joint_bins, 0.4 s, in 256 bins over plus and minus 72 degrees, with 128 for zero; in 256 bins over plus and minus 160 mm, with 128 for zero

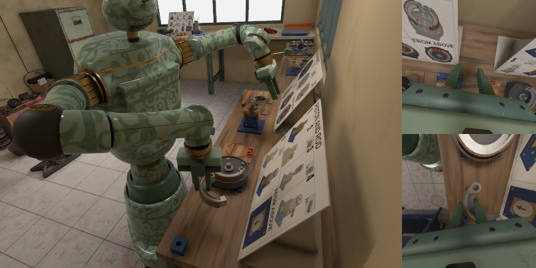R joints 115 41 -112 112 -110 88 -74, 465 -177 109, 0 1 -100, 89 45 0, 22. L joints 113 65 -93 124 -135 102 36, 499 293 205, 40 7 -92, 15 -99 -1, 37. Torso joints 264. Base. Camera 755 -541 582, -51 67 -54, 82 56 -8

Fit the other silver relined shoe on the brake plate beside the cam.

123 114 135 122 127 132 190 0 128 128 128 128 128 128 128 87 128 128 128 128
